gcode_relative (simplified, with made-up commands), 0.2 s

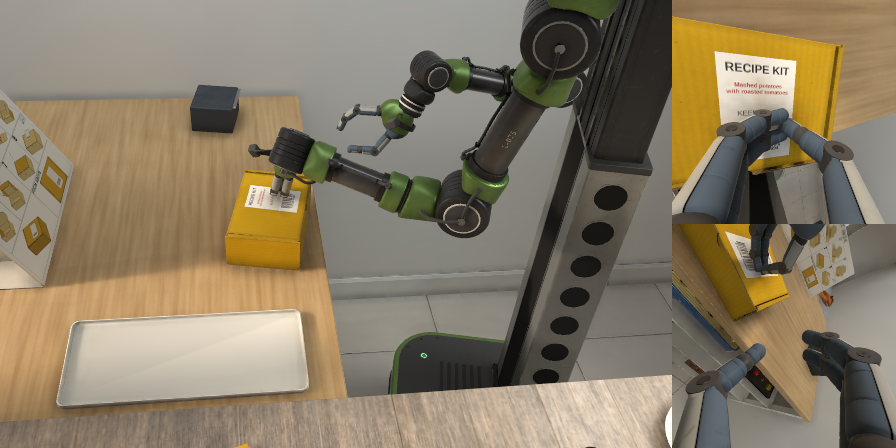R 419 -92 163, 89 13 -44, 46 -28 84, 40, tips 0 -29 145, 12 28 147, -12 28 147. L 554 38 95, 21 -27 -94, -1 -96 28, 0, tips 0 4 144, 12 -4 146, -12 -2 144. Base. Camera 326 1341 1096, 6 -77 -64, -99 -12 5

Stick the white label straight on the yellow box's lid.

T1 G91 G1 X-0.3 Y0.3 Z0.2 A0.0 B0.0 C0.0 S40.0
T2 G91 G1 X3.1 Y0.5 Z-0.5
T2 M100 (thumb) 0.0 1.9 1.1
T2 M100 (index) 0.0 -2.3 1.1
T2 M100 (middle) 0.0 -2.3 1.2
